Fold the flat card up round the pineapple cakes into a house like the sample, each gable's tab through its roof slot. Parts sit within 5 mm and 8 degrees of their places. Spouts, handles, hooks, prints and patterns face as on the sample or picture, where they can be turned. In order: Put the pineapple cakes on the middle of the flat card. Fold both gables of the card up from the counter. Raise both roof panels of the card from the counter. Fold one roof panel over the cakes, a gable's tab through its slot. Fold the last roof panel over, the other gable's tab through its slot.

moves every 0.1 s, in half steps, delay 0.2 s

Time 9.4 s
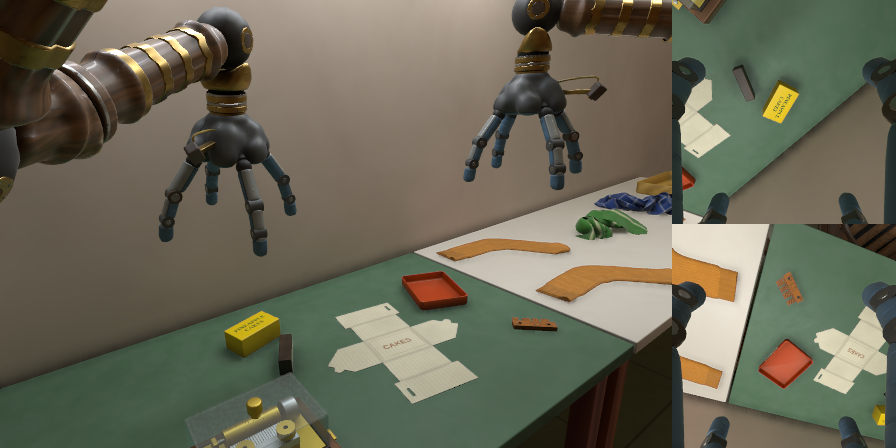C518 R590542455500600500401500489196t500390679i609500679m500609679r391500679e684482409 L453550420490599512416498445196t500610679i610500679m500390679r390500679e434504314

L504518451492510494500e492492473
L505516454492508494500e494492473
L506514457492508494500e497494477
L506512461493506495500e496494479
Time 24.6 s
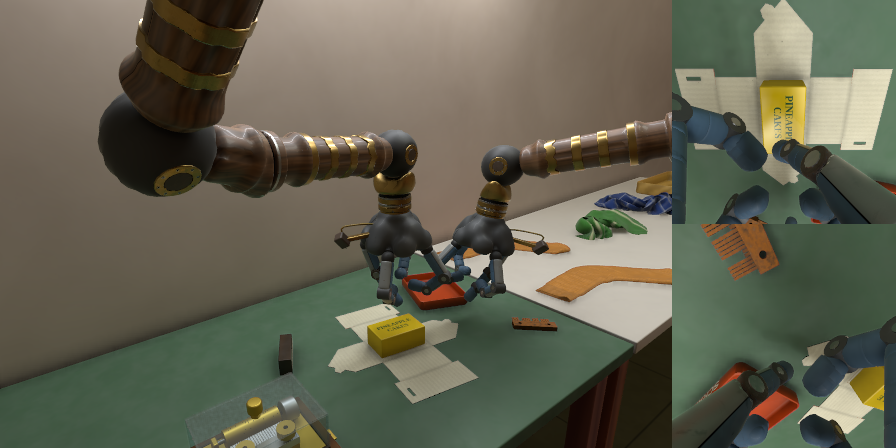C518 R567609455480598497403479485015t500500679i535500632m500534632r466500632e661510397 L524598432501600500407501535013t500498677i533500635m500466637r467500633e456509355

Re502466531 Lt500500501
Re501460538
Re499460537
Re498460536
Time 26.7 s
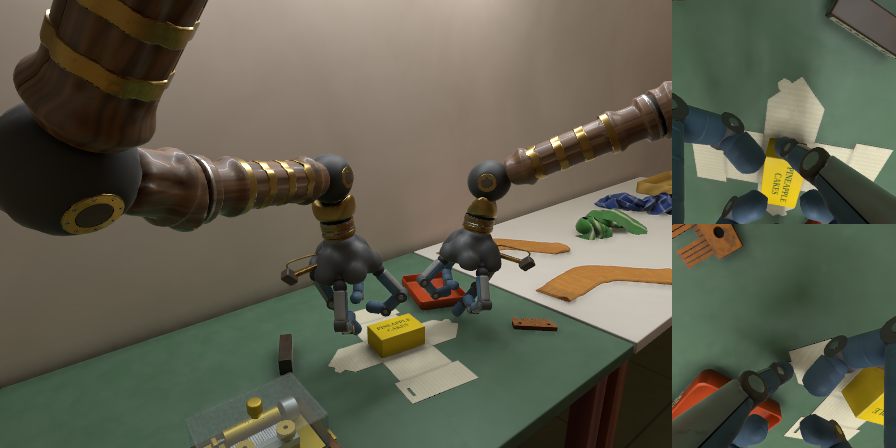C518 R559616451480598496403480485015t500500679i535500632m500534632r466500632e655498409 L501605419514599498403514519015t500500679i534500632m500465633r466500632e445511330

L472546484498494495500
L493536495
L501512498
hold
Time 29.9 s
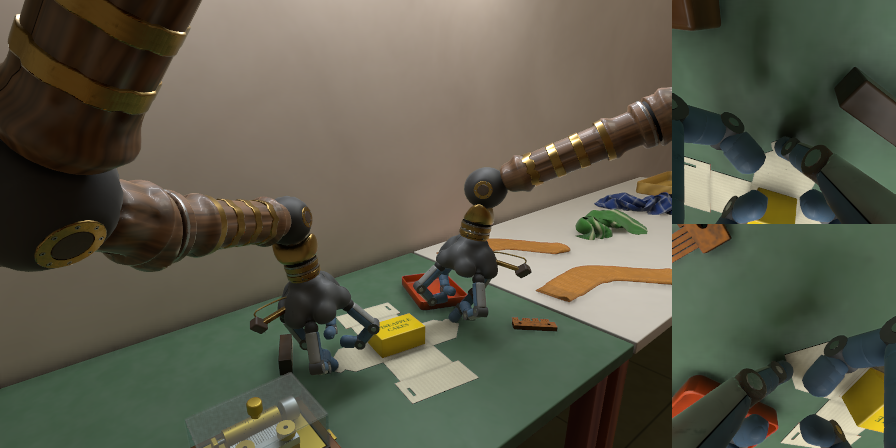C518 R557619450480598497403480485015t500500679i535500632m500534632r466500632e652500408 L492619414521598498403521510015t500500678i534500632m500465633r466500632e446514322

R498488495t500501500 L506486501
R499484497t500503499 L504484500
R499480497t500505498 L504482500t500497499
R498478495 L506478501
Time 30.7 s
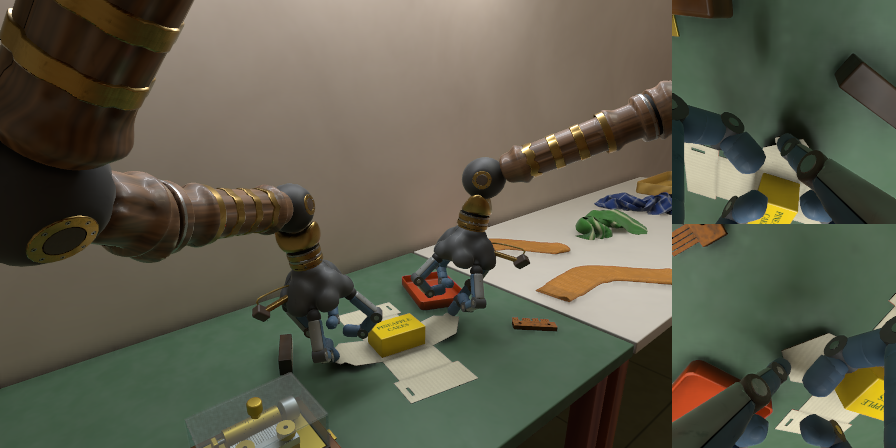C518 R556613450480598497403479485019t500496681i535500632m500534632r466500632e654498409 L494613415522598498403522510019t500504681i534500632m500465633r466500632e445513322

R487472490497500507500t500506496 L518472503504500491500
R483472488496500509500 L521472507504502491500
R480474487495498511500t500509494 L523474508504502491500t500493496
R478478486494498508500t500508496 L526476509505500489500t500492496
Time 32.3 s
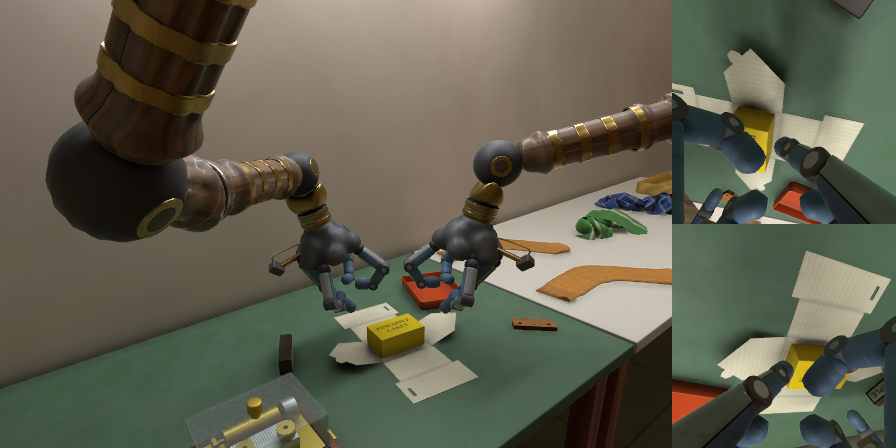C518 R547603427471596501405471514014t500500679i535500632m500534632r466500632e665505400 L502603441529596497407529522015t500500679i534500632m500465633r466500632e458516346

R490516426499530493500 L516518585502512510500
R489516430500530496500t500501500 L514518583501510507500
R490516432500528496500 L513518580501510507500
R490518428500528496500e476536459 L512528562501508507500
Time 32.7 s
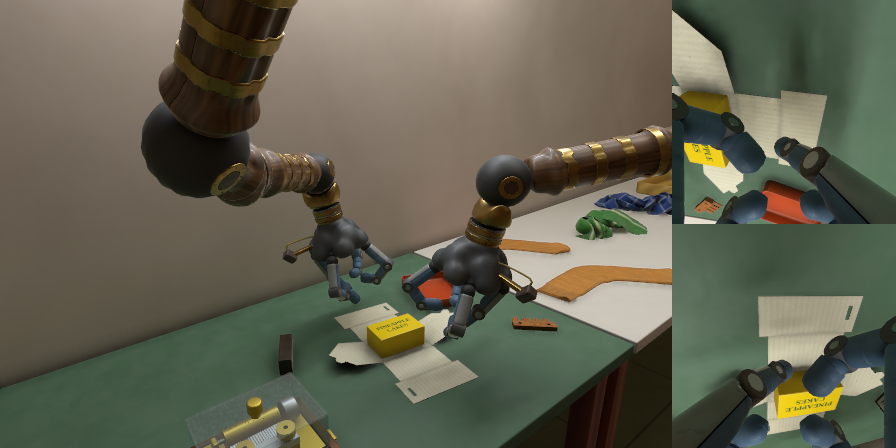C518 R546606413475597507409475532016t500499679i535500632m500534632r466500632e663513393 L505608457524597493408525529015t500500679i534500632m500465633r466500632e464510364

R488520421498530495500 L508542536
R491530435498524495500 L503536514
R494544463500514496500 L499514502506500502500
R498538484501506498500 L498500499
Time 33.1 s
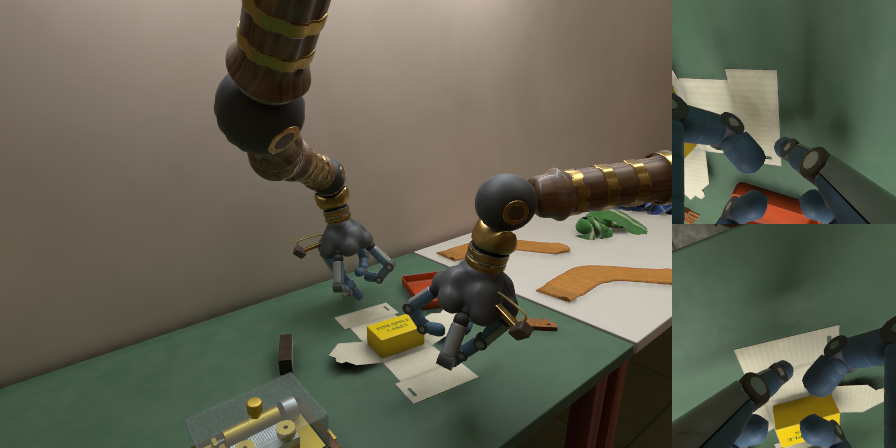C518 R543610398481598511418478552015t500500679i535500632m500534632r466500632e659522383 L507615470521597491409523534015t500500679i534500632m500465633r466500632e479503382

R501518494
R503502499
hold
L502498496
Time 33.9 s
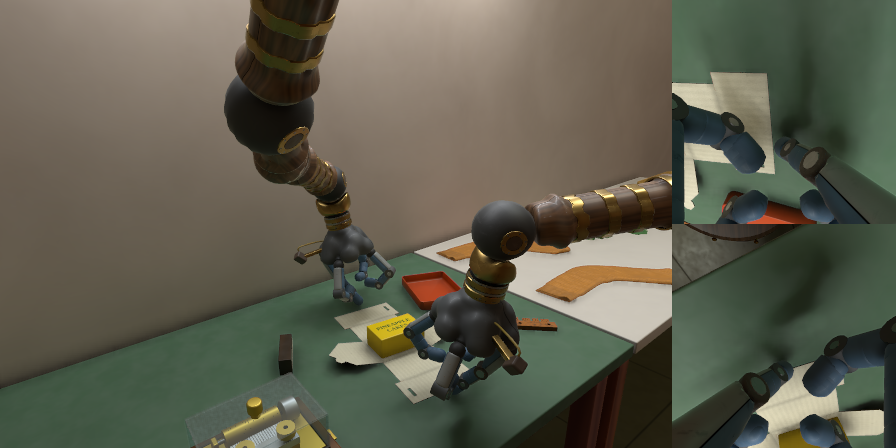C518 R543617393483598512421479558015t500500679i535500632m500534632r466500632e656525378 L507618471520598493409521535015t500500679i534500632m500465633r466500632e480504382

R497502507t500499500 L506502487
R498502510 L506500485t500501500
R499502508 L507500488
R498500504 L504500491t500502501
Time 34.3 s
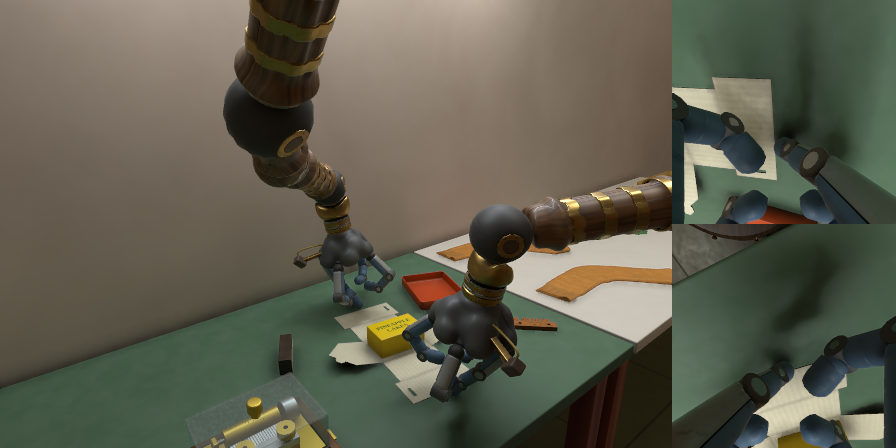C518 R542619395483598511420480556014t500501678i535500632m500534632r466500632e655525378 L507619470520598493408521534014t500499678i534500632m500465633r466500632e479505381

R498498504502500501500 L503496493
R500494504504500502500 L503492493498500499500
R501490503507500503500 L503488493496500498500
R502488501513500506500 L502486494493500497500
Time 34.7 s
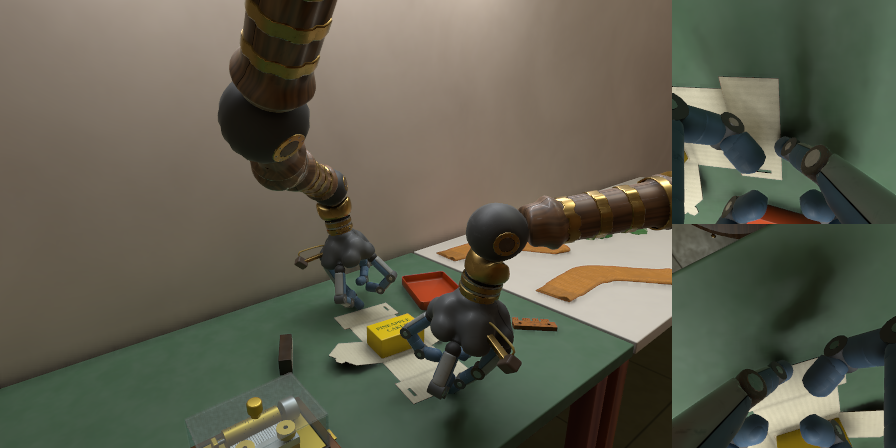C518 R542619396483598511420480556016t500499679i535500632m500534632r466500632e654525378 L508619468520598493408521534016t500501679i534500632m500465633r466500632e478506379

R503484499515500506500t500504498 L502482494491500496500t500497499
R503480499517500507500 L505476493493500497500t500496498
R499472502517500507500t500506497 L506472492493500497500t500495497
R498468506516500509500t500507496 L506468487491500496500t500496498e497482516
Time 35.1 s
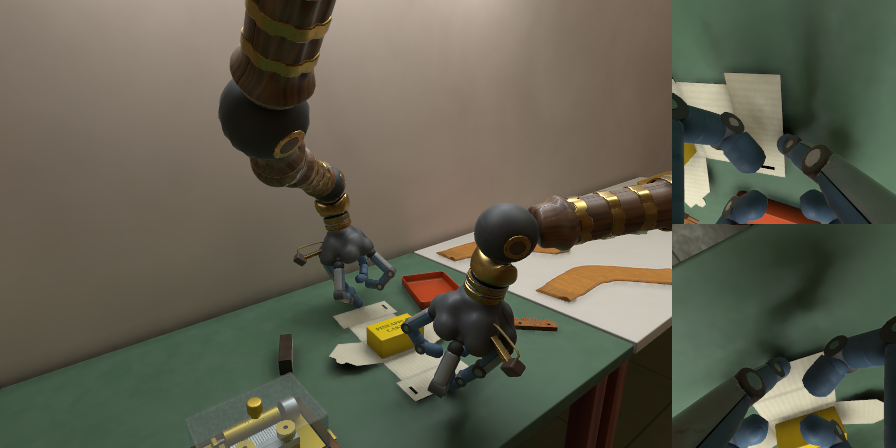C518 R542616397480596518421473555019t500496681i535500632m500534632r466500632e657525378 L507616468522597489409524533019t500504681i534500632m500465633r466500632e479505381

R497464512512500507500t500508496 L510462482t500494497
R494460519t500508495 L511460479t500493496
R490458524t500506497 L513458475493500497500
R488458528 L512458472483500493500
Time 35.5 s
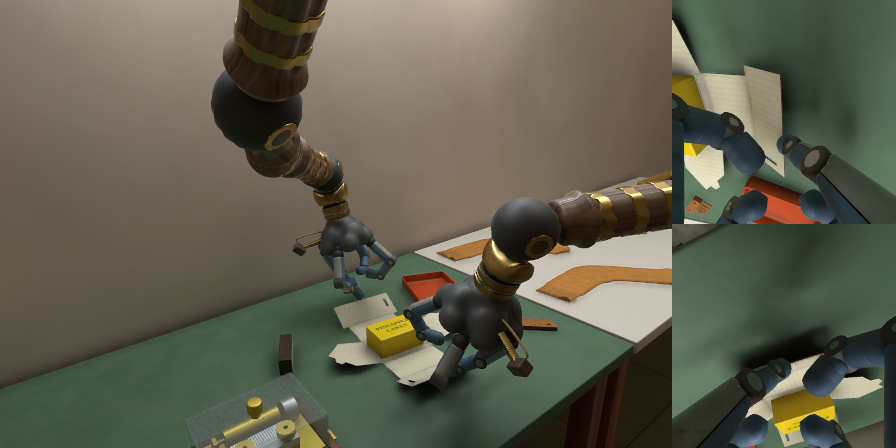C518 R541610398475593528423464552016t500499679i535500632m500534632r466500632e661525377 L508610466524596485409527532018t500503680i534500632m500465633r466500632e475503381

R487460529504500502500 L514462473480500491500
R488464528509500504500t500501500e494490519 L514466473480500491500
R489472526511500505500t500499500e496492514 L515470471482500492500t500501500
R490478524513500506500t500500499e499496508 L515476471485500494500t500501501
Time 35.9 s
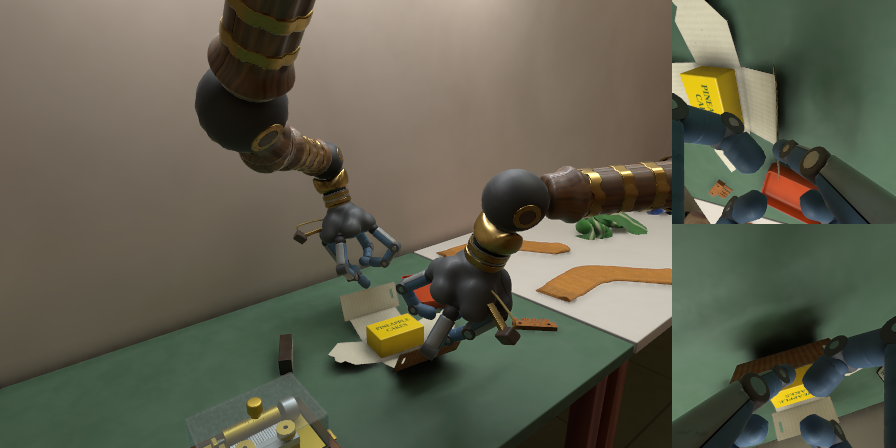C518 R538601404475592529423462551011t500504677i535500632m500534632r466500632e659523380 L511601461527593477410533529013t500497677i534500632m500465633r466500632e472502379

R490480522509500504500e498496506 L514480473489500495500
R492484518t500498501e494496508 L511482474
R499480508502500501500t500499501e499494508 L506478487t500501500
R507472490t500499501 L498472506t500501500
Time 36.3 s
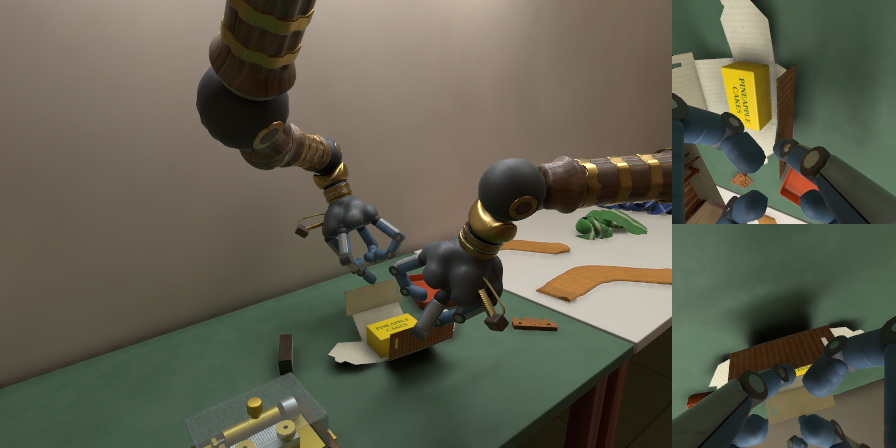C518 R535596409472589536424456548011t500503676i535500632m500534632r466500632e659522382 L514596455532589467412541525014t500498678i534500632m500465633r466500632e472502380

R514484473497508501500t500498501 L481480503502498501500
R520516465492520503500 L466504479507494503500t500501501
R520538459491528505500t500498501 L447524455511490505500
R522544455489530506500 L435532444513488506500e451534418
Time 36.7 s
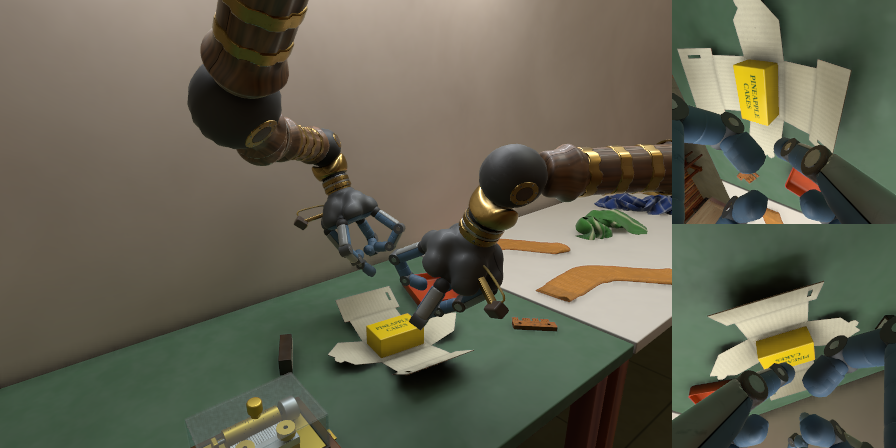C518 R536592408472589536425456550013t500502678i535500632m500534632r466500632e660522382 L512592455532589467412541524015t500499678i534500632m500465633r466500632e470501378

R523544456489530506500 L436530437512488507500e462542407
R524544460491530507500 L443526434512488507500
R519546467493524506500 L455522433512488507500
R512544481495514502500 L467514431511488509500
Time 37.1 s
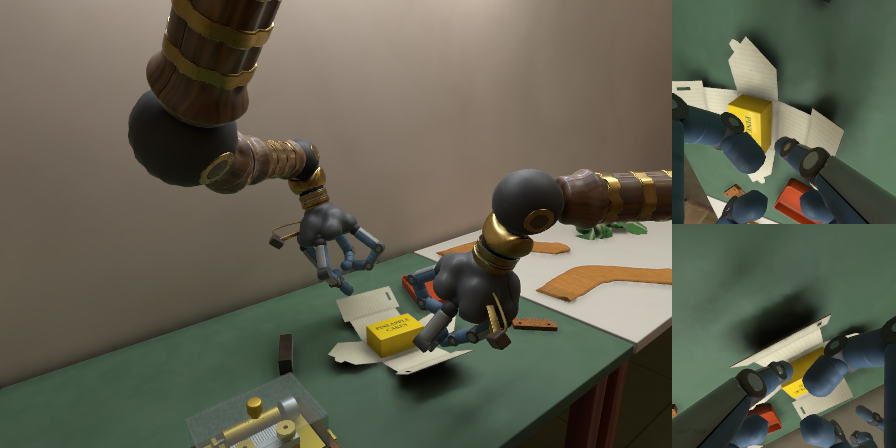C518 R541601400476591535440458568015t500500679i535500632m500534632r466500632e662528370 L499598444530593478408534520015t500500679i534500632m500465633r466500632e459510359

R508542492497506501500 L474508428509488508500
R504528495 L479508428509490508500e479514408
R502510496500500500500 L482508427509490508500e458488416
L486520431508490508500e458480432
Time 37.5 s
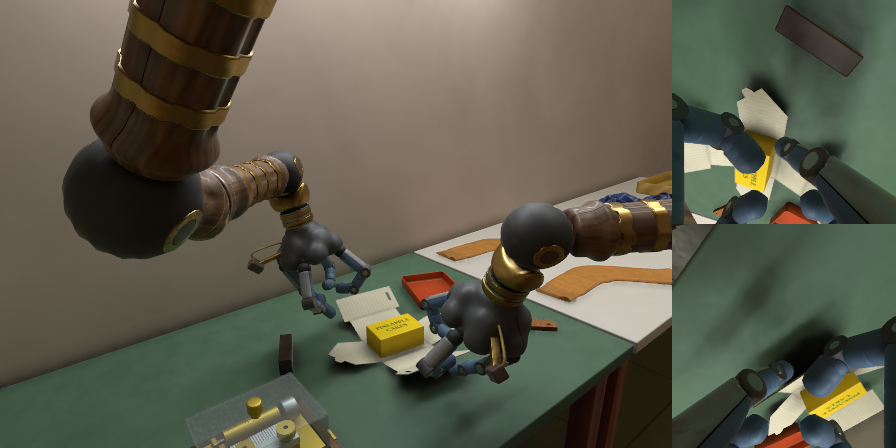C518 R544611395478591534450459577015t500500679i535500632m500534632r466500632e662531364 L491602429526596490405528514015t500500679i534500632m500465633r466500632e457520334

L493548451505494504500e486496457
L497568472501498503500e509512484
L500568489e518514503
L501550498
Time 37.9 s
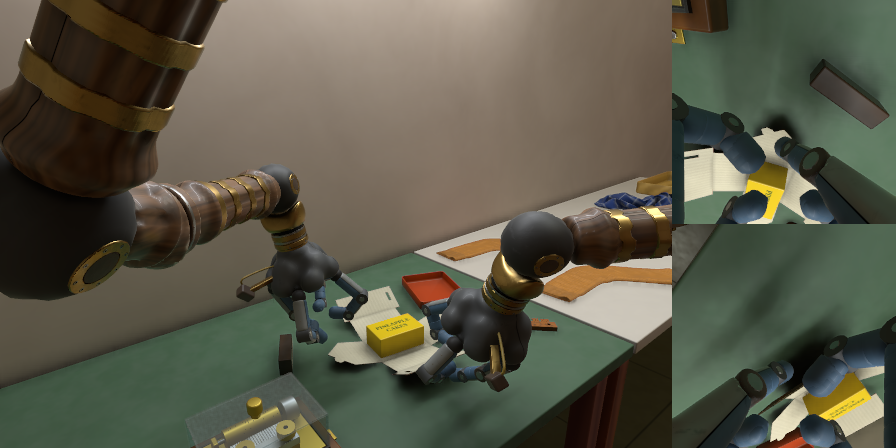C518 R543612395478591534450459577015t500500679i535500632m500534632r466500632e662531364 L487608416521598498403521509015t500500679i534500632m500465633r466500632e450518318

L503522499500500500500
hold
hold
hold
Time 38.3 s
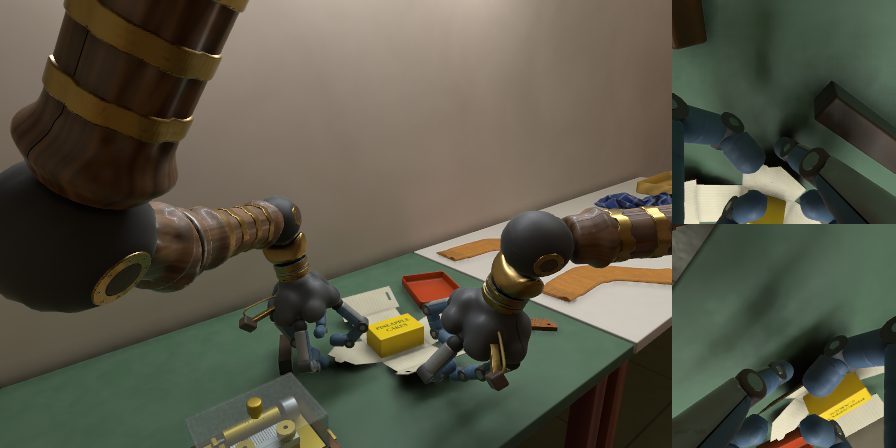C518 R544612395478591534450459577015t500500679i535500632m500534632r466500632e662531364 L487619415521598498403521509015t500499679i534500632m500465633r466500632e453520318

R498502506500502500500 L509498504
R493506512 L518498510
R491504516 L523496512500502500500
R492496518 L522492510
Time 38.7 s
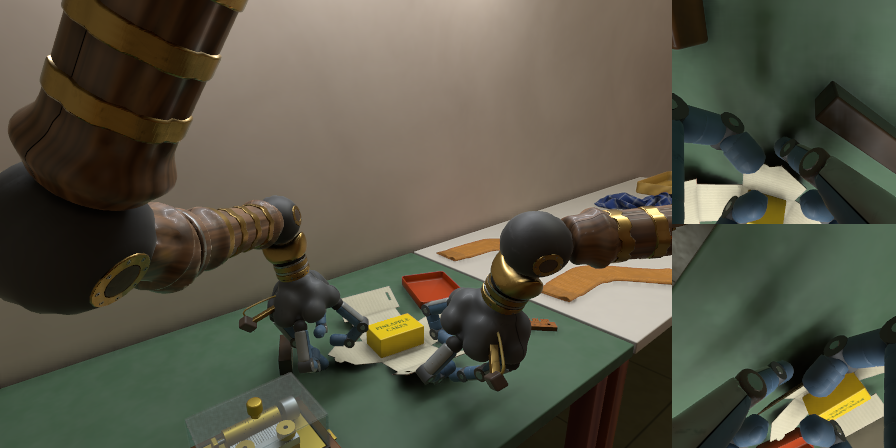C518 R543613395478591534451459577015t500500679i535500632m500534632r466500632e661532363 L488619415521598498403521509015t500500679i534500632m500465633r466500632e453521318

R493480517498500499500 L517484507499500491500
R495468517496500498500 L511476505499500482500
R493464517496500498500 L509472504499500478500
R491464520496500498500 L513470506499500478500
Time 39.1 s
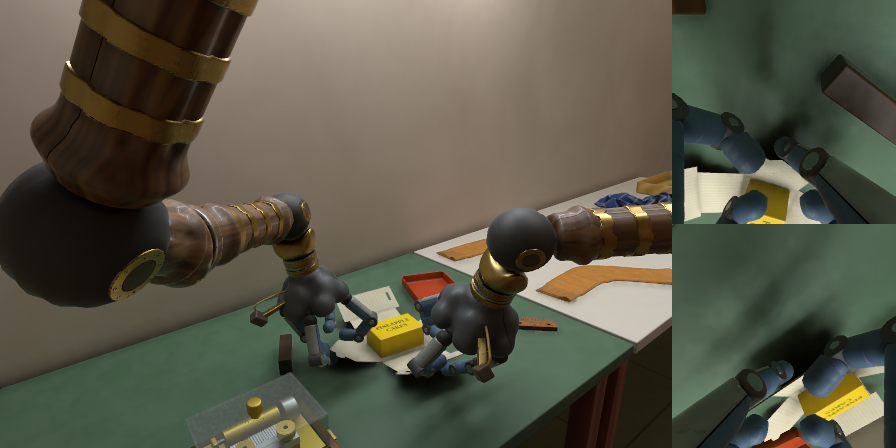C518 R541611400479592533451461578015t500500679i535500632m500534632r466500632e658532364 L492617418526597497404526509015t500500679i534500632m500465633r466500632e454521321

R490468522497500497500 L515472506499500478500
R490472524497500497500 L517474507497500477500
R489474526496500498500 L520476509497500477500
R490476528496500498500 L522478510498500480500
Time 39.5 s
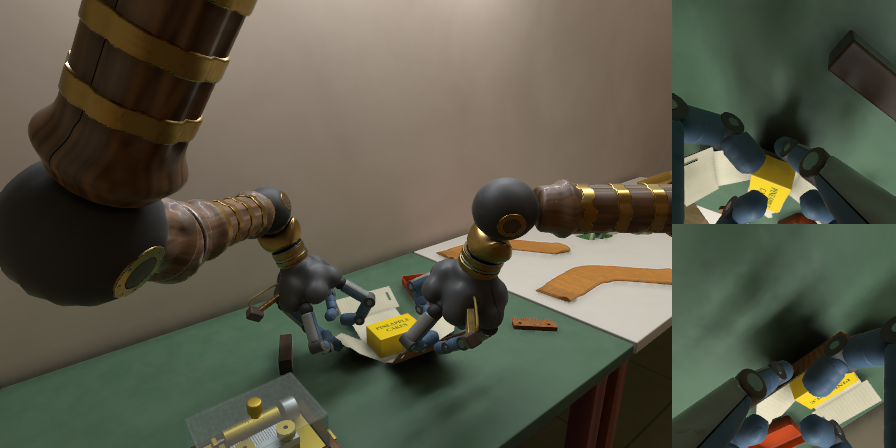C518 R539604404481593531450464579015t500500679i535500632m500534632r466500632e655532365 L495611419539592497409540509015t500500679i534500632m500465633r466500632e454521321

R490478528496500498500e476490525 L523482508498500480500
R490480528496500498500e477488529 L523484508498500480500
R488480528496500498500 L522488510498500480500
R489482526496500498500t500501500 L522490510498500480500
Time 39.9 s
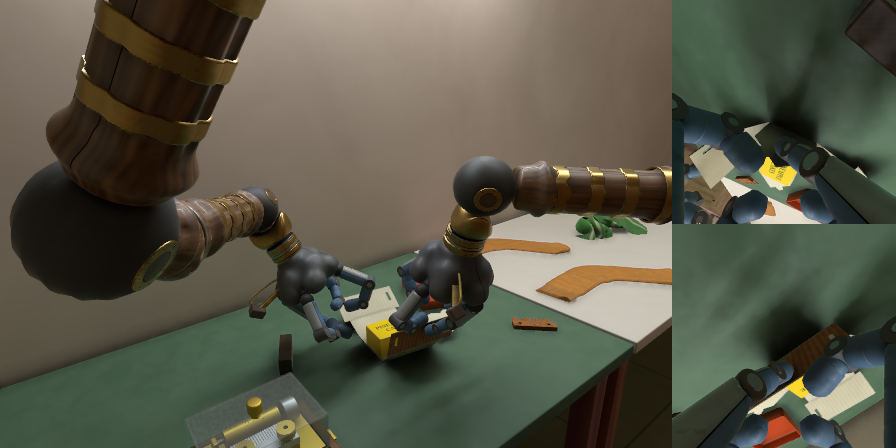C518 R536599410482595527449468580015t500500679i535500632m500534632r466500632e650531369 L499607422554584495416554508015t500500679i534500632m500465633r466500632e456521324

R491484526498500499500 L523492508500500480500
R491486526498500499500 L521494507499498482500
R490488524496500498500 L521496507498498484500
R490490522 L519498506499500487500
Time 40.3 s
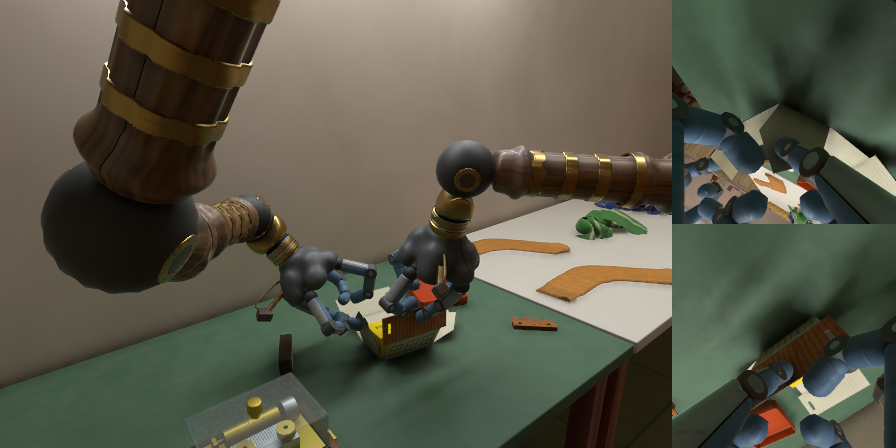C518 R533596416484596525449471581015t500499679i535500632m500534632r466500632e646529374 L504604424566575494426566508015t500500679i534500632m500465633r466500632e458522328

R494492519498500499500 L514500504499500491500
R495494517 L508500501500500496500
R494496513498500499500
R498496510
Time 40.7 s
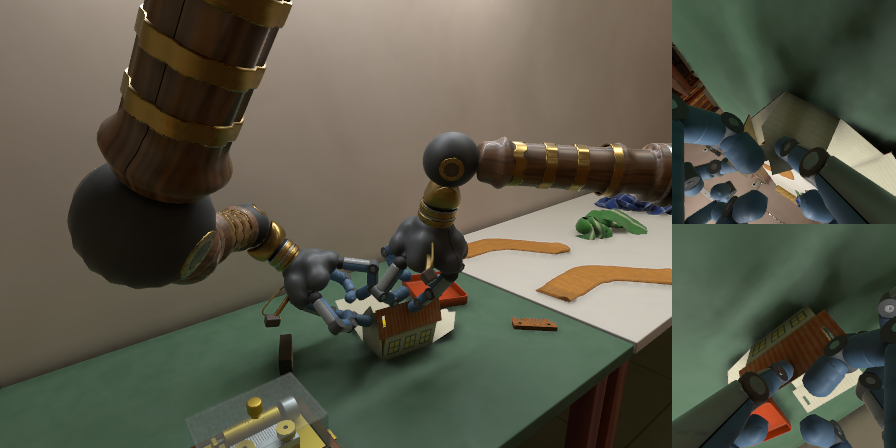C518 R531594422485596522448473581015t500500679i535500632m500534632r466500632e642526379 L508604426573567493433574506015t500500679i534500632m500465633r466500632e461523331

R499496506 L501498498500500500500
hold
hold
Rt500500499
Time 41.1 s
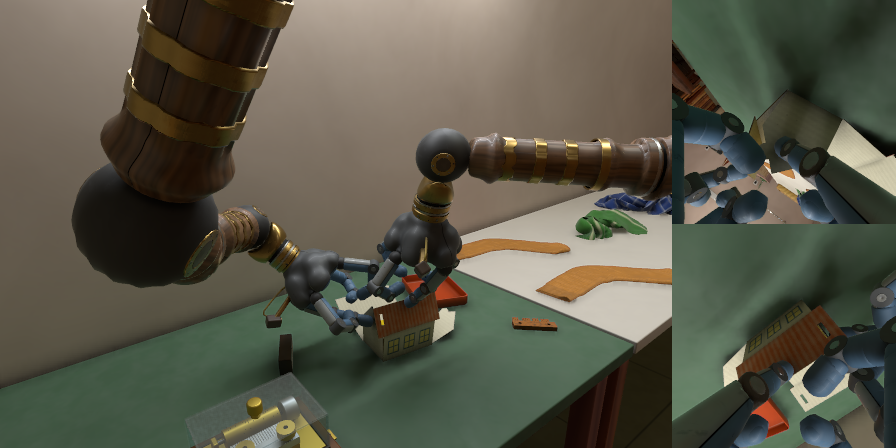C518 R529594424486597521448474582015t500500679i535500632m500534632r466500632e640525381 L508604426574567493433574506015t500500679i534500632m500465633r466500632e461523332

R501500503
R501502507
R502502510500498500500
R502504510t500501500
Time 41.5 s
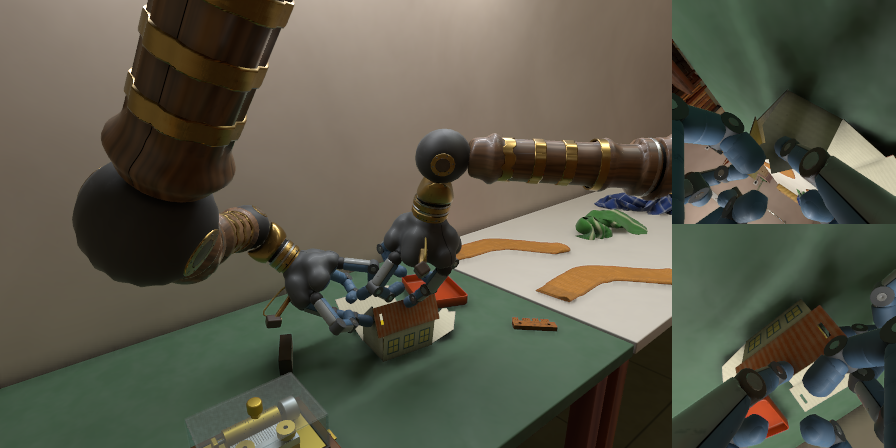C518 R529594425486597522448474582015t500500678i535500632m500534632r466500632e640525381 L508604426574567493433574506015t500500679i534500632m500465633r466500632e461523332

R499506506t500502500
R498506504
R499508502t500500501
R502510501
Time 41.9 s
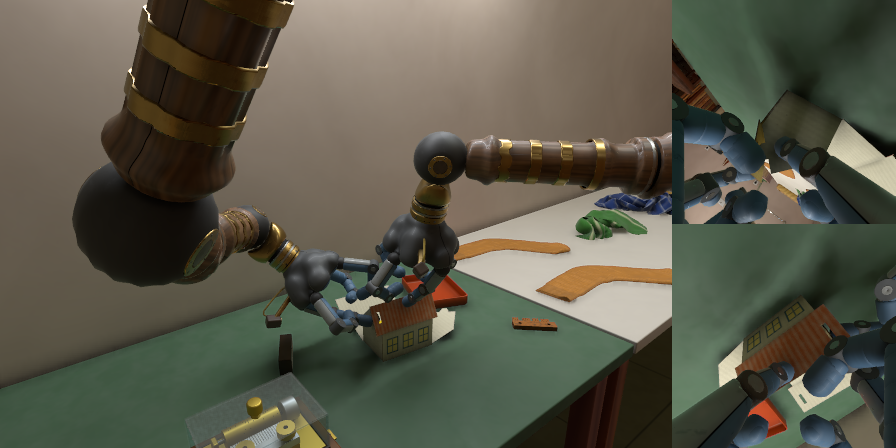C518 R529595427486597521447475581013t500501678i535500632m500534632r466500632e639524382 L508604426574567493433574506015t500500679i534500632m500465633r466500632e461523332

R502510501
R502510501e497496507
R501510498t500498501
R503508499
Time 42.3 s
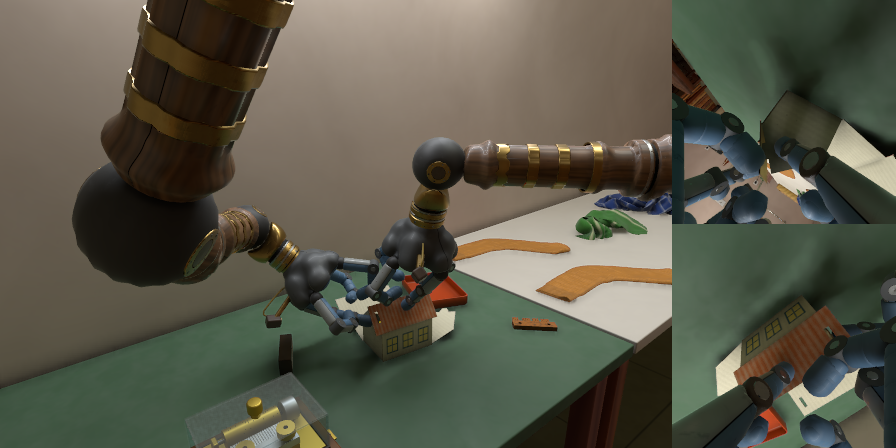C518 R529598427486597521447474581013t500502679i535500632m500534632r466500632e639524382 L508604426574567493433574506015t500500679i534500632m500465633r466500632e461523332

R503508497t500497501
R503508497t500497501
R503508499t500495502
Rt500497501
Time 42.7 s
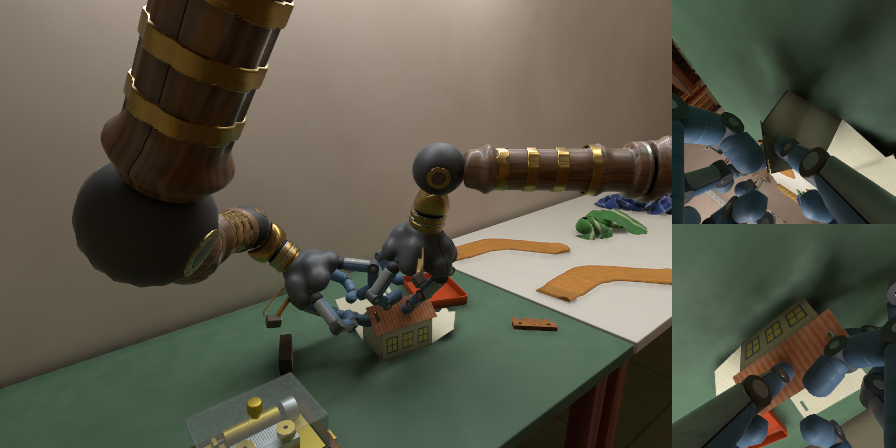C518 R529599427486597521447474581013t500501678i535500632m500534632r466500632e638524382 L508604426574567493433574506015t500500679i534500632m500465633r466500632e461523332

L503498499
Rt500497501
hold
R503498497t500497501 L497498497
R507488490t500499501 L488498493
R507478483 L479498489500498500500
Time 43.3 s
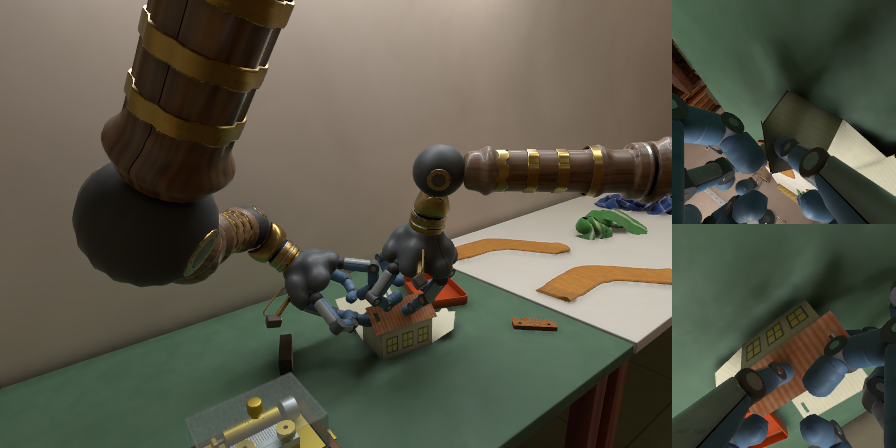C518 R529600427486597521447474581014t500500678i535500632m500534632r466500632e638524382 L508604426574567493433574506015t500500679i534500632m500465633r466500632e461523332

R509472480 L475498487
R516476487502494501500t500501500 L479496498501502503500
R529490508504482502500e535492509 L489492526503512512500e480470552
R540500528503472503500 L500490550504522521500e478456586
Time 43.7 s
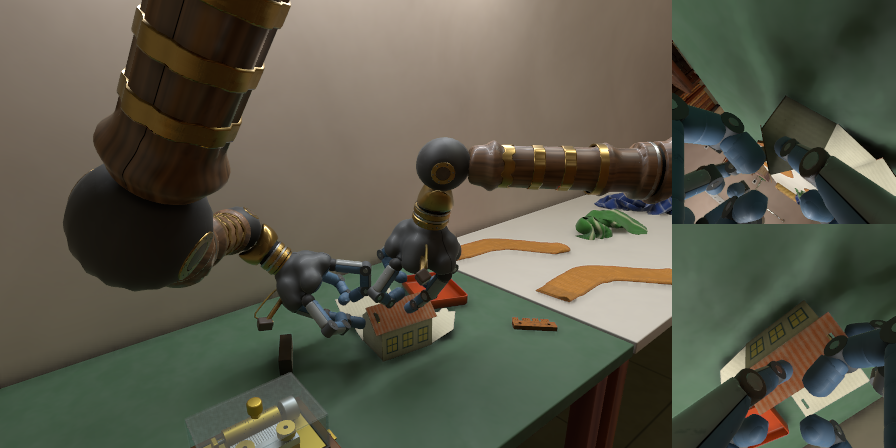C518 R530596425486597521448474581016t500499679i535500632m500534632r466500632e640525380 L504604424574567494434575506015t500500679i534500632m500465633r466500632e460523330

R547504538503466503500 L504490563504526526500e487454597
R547504538503466503500 L504490563507524525500e496456594
R544502534505466504500 L503490558507524525500
R544498530504466506500 L502492555509524524500
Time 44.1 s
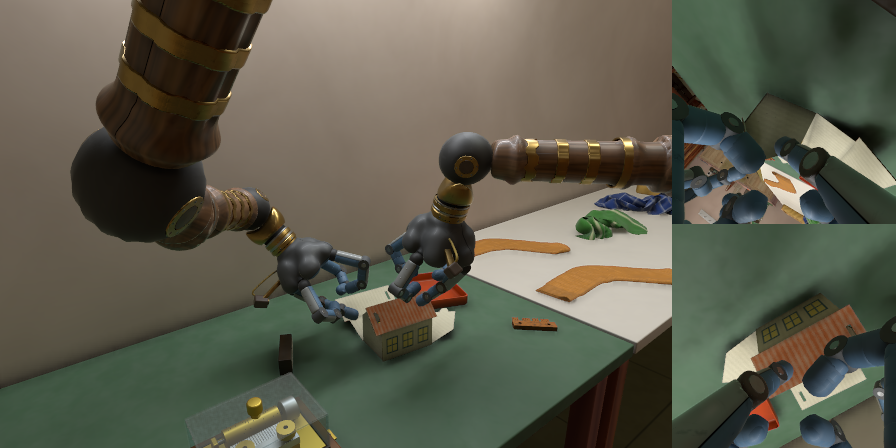C518 R537596429480596521434471569015t500500679i535500632m500534632r466500632e651523382 L502603433564576486426565517015t500500679i534500632m500465633r466500632e456515344

R546498531502466505500 L502494555512524523500
R547500533502466505500 L501494557514524523500
R544508534502466505500 L502496560514524523500
R544522534502468505500 L503498558515524522500
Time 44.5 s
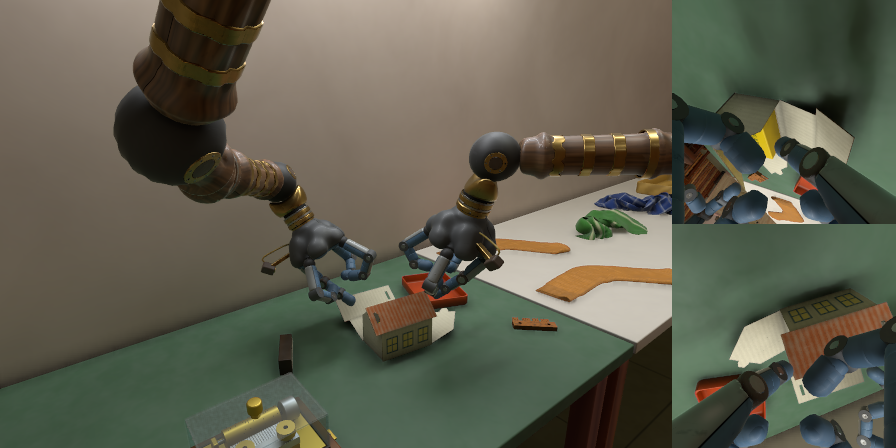C518 R546596437472594517419467549015t500500679i535500632m500534632r466500632e662519386 L501602446546586480421551535015t500500679i534500632m500465633r466500632e458506362

R546540535501468507500 L501498557515524522500
R545554532501466507500 L501502553515524522500e534468563
R544564534502468505500 L504514547514522519500
R536566528500474504500 L502530536512516514500
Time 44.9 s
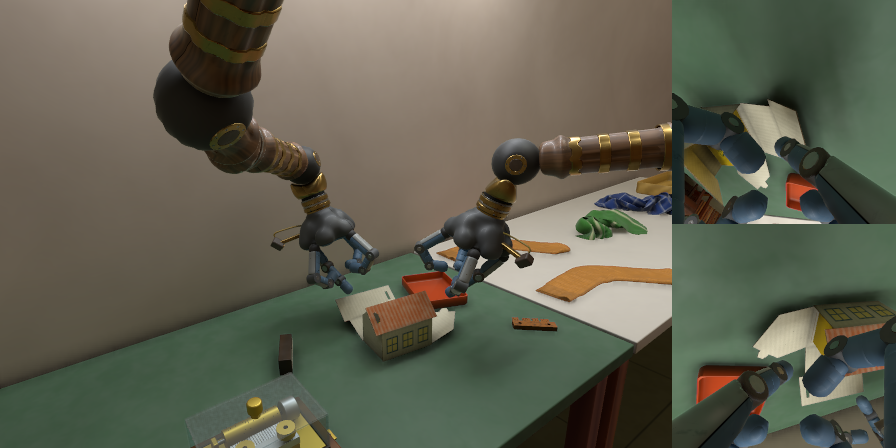C518 R555601444464593510411463527015t500500679i535500632m500534632r466500632e670513389 L501603460528594482423533554015t500500679i534500632m500465633r466500632e463500375

R521562516501484503500e477498512 L502546516506508507500
R509548504 L499546502
R502524496500498500500 L500526496
hold
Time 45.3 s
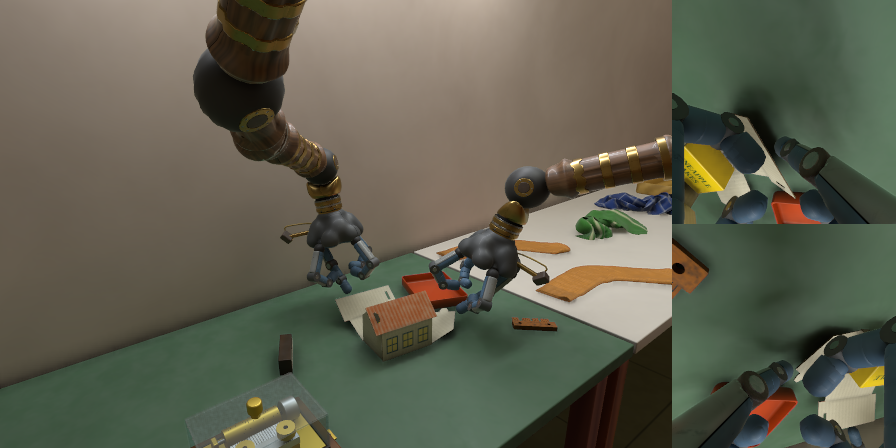C518 R562616451459591503409459509015t500500679i535500632m500534632r466500632e669511392 L501609468516598485428522565015t500500679i534500632m500465633r466500632e472497384

R502498496
hold
hold
hold
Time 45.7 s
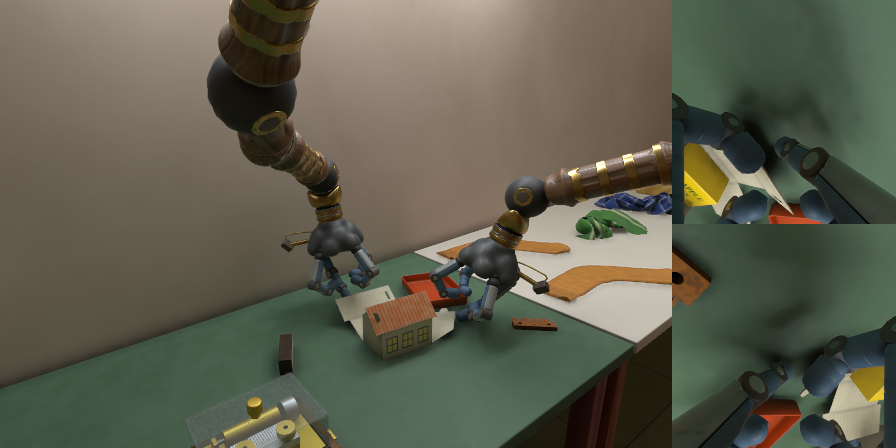C518 R562619451459591503409459508015t500500679i535500632m500534632r466500632e668512392 L500613468516598486427522565015t500500679i534500632m500465633r466500632e474498385

R498498499 L500498496
hold
hold
hold
R492498492 L505496489
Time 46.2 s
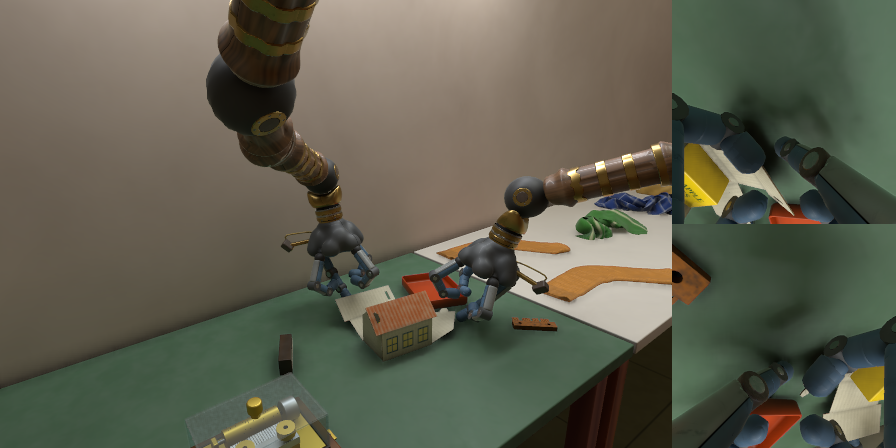C518 R562619451459591503409459508015t500500679i535500632m500534632r466500632e668512392 L500613468516598486427522565015t500500679i534500632m500465633r466500632e474498384

R481496488 L509496480
R478496486 L510496476
R480494487 L508492477
R485484489501500507500 L509480480500504500500
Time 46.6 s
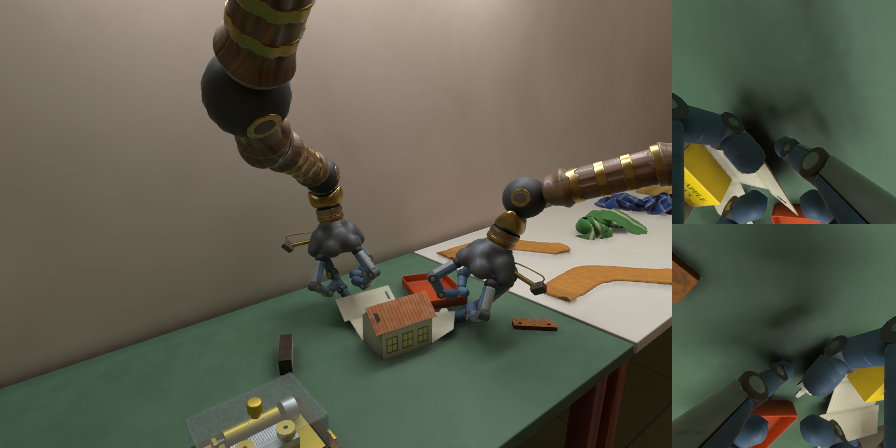C518 R560619450459591503409459508015t500500679i535500632m500534632r466500632e667512392 L501613466516598486427521565015t500500679i534500632m500465633r466500632e472499382

R491474492502500512500 L511470481500508500500
R492470492503500514500 L511464479498508499500
R489470491502500516500 L510464476498508499500e482490497
R485472489502500516500 L513468475498508499500e484490497
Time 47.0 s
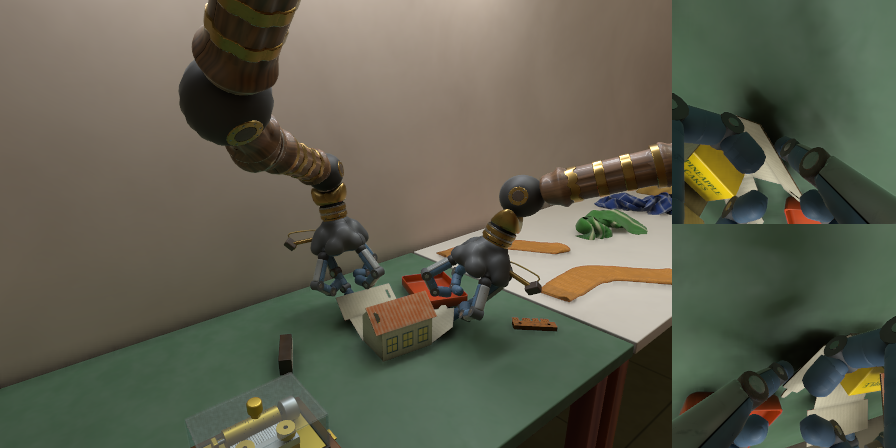C518 R556616448456590504411456508015t500500679i535500632m500534632r466500632e668513390 L503609462516598486429521567015t500500679i534500632m500465633r466500632e467500378

R483474488502500516500 L514472473497508497500e486494496
R483478488502500516500 L515476471497510497500
R481480488500500515500 L515478471498510499500
R480482487500500515500e501506492 L515480470498508499500
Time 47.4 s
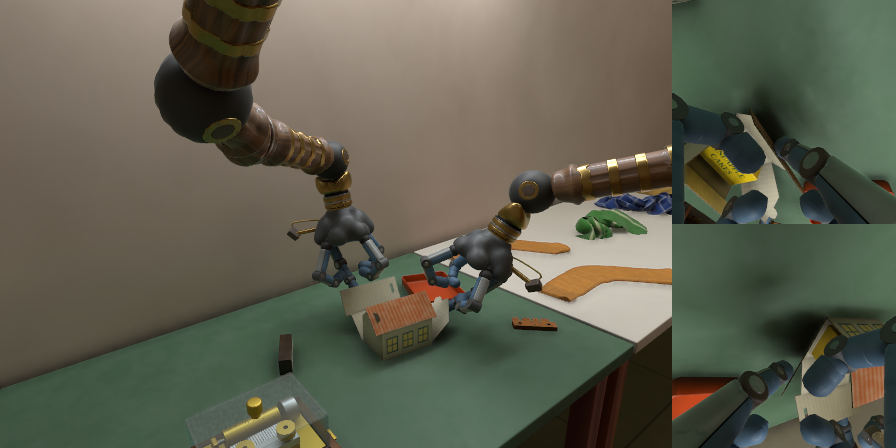C518 R553610446446584505416446507015t500500679i535500632m500534632r466500632e672515386 L506603457516597484433522571015t500500679i534500632m500465633r466500632e462499375

R481484488503500514500 L515482470496508498500
R481488488503500514500 L513482469496508498500
R480490487501500513500 L515482471498508499500
R480492487501500513500 L515484471498506499500t500500499
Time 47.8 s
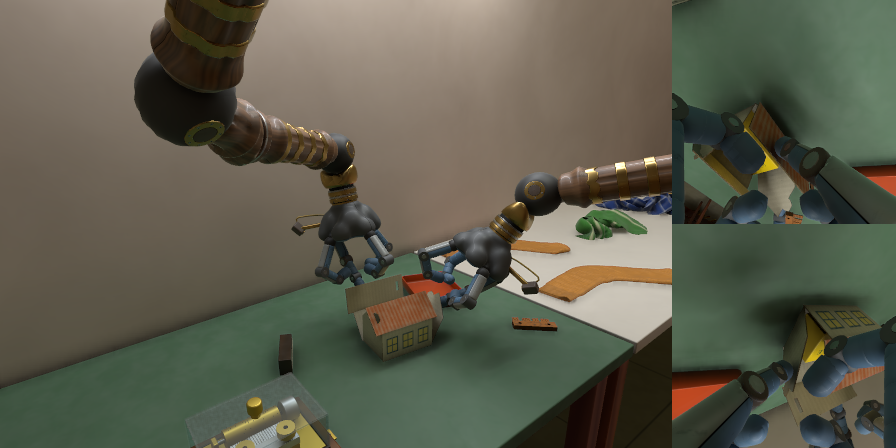C518 R548606444437577505423437507015t500500679i535500632m500534632r466500632e673518383 L508599451515597482439524575016t500500679i534500632m500465633r466500632e458499372

R481494488502500512500 L514486473498506499500
R483496488502500512500 L514488473498506499500
R485498489500500511500 L513490475498506499500t500499499
R490500493501500507500 L512492477498506499500t500498499
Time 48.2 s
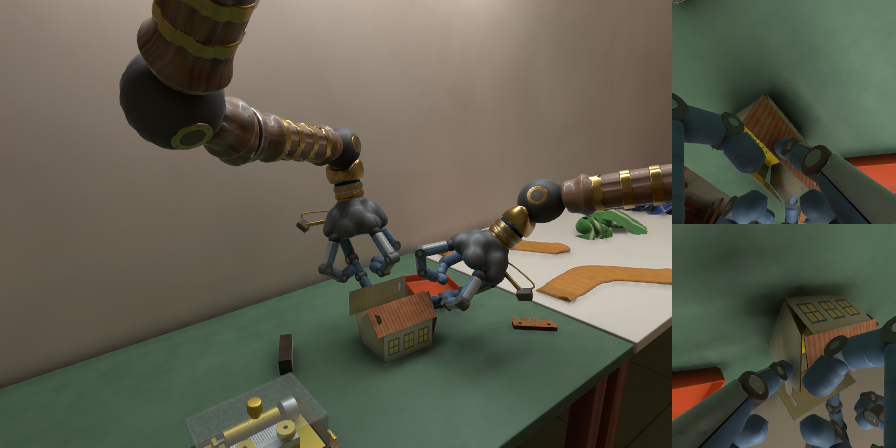C518 R543604441430571506429430506015t500500679i535500632m500534632r466500632e672520379 L511595445515597480443525578016t500500678i534500632m500465633r466500632e455499369

R495500496 L511494481498504499500t500500501
R498498495 L510496482498504499500t500500501
R500498496499500502500 L506498485t500499500
hold
